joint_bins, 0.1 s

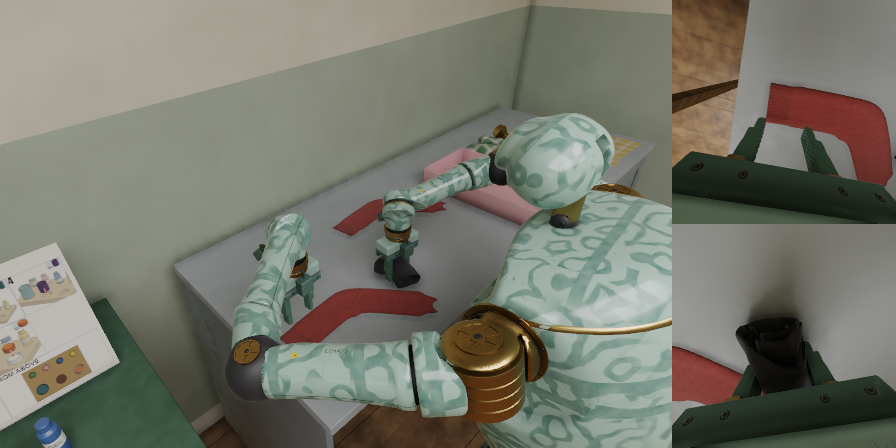R joints 97 30 -98 97 -126 96 -133, 516 -125 14, 0 -1 -100, -14 -99 1, 48. L joints 91 40 -74 98 124 -123 98, 538 203 95, -1 0 -100, 0 -100 0, 50. Torso joints 225. Base. Camera -35 614 789, 60 -57 -56, -71 -70 -5

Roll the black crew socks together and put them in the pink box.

128 128 128 128 128 128 128 104 128 128 128 128 128 128 128 116 128 128 128 128
